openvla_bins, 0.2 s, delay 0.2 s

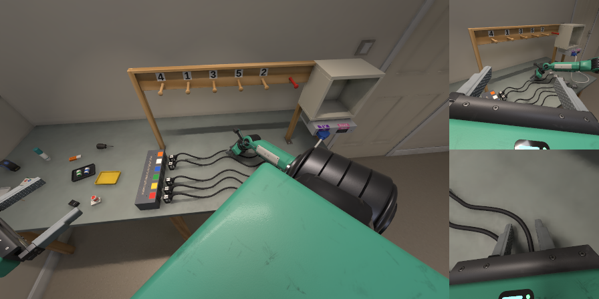R 30 1 1041, -54 21 82, 57 -62 54, 38. L -354 102 351, 49 -61 63, 85 48 -20, 110. Camera 802, 0 -66 -75

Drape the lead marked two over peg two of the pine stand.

128 128 128 127 128 128 0 128 128 128 128 128 128 255
